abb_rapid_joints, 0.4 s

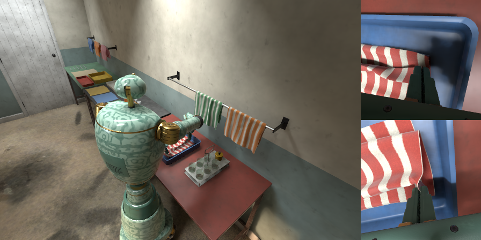R joints 80 13 -110 53 -115 83 -47, 545 -159 58, -5 -12 -99, 91 -41 0, 2. L joints 75 5 -120 109 -164 71 163, 301 -68 55, 24 -30 -92, -80 48 -37, 2. Torso joints 401. Base. Camera -636 -635 1084, 75 36 -55, 45 -89 2
T_ROB_R: MoveAbsJ [79.8,12.8,-109.9,52.7,-115.0,83.3,-46.5], vmax, fine, tool0;
T_ROB_R: g_MoveTo 1.8;
T_ROB_L: MoveAbsJ [74.8,5.4,-119.6,109.1,-164.1,71.3,162.9], vmax, fine, tool0;
T_ROB_L: g_MoveTo 1.9;
Set_torso [401.0];
Set_base [0.0,0.0,0.0];

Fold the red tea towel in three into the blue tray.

T_ROB_R: MoveAbsJ [80.6,13.6,-111.6,54.3,-116.6,83.7,-45.3], vmax, fine, tool0;
T_ROB_R: g_MoveTo 0.2;
T_ROB_L: MoveAbsJ [73.2,4.4,-118.6,108.3,-163.9,70.3,162.7], vmax, fine, tool0;
T_ROB_L: g_MoveTo 3.2;
Set_base [-0.1,-0.2,0.0];
